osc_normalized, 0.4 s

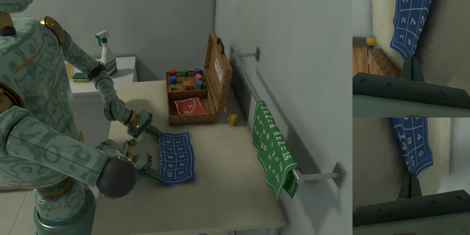R 407 -95 22, 76 0 -66, 66 -1 76, 3. L 413 140 21, 76 -1 -65, -65 0 -76, 3. Base. Camera 437 -788 805, 4 80 -60, 100 -8 -4

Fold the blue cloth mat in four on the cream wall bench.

[-0.011, 0.001, -0.012, 0.000, -0.016, 0.000, 0.94, -0.007, 0.003, -0.006, 0.002, -0.010, -0.001, 0.91, 0.000, 0.000, 0.000]
